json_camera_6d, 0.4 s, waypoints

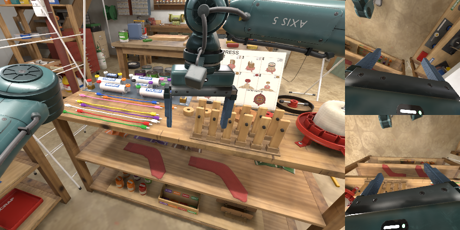R 54 14 362, 0 84 55, -100 -2 3, 110. L -517 135 274, 0 84 55, -100 -2 3, 110. Base. Head 2 33. Camera 453, 0 -84 -55
{"right": {"position": [0.054, 0.014, 0.362], "rotation": [-0.035, 0.548, -0.836, -0.999, -0.019, 0.029], "gripper": 0.110}, "left": {"position": [-0.517, 0.135, 0.274], "rotation": [-0.035, 0.548, -0.836, -0.999, -0.019, 0.029], "gripper": 0.110}, "base": [0.000, 0.000, 0.000], "head": [0.035, 0.580]}

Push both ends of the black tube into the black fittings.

{"right": {"position": [0.054, 0.023, 0.367], "rotation": [-0.035, 0.548, -0.836, -0.999, -0.019, 0.029], "gripper": 0.110}, "left": {"position": [-0.517, 0.144, 0.279], "rotation": [-0.035, 0.548, -0.836, -0.999, -0.019, 0.029], "gripper": 0.110}, "base": [0.000, 0.000, 0.000], "head": [0.035, 0.580]}
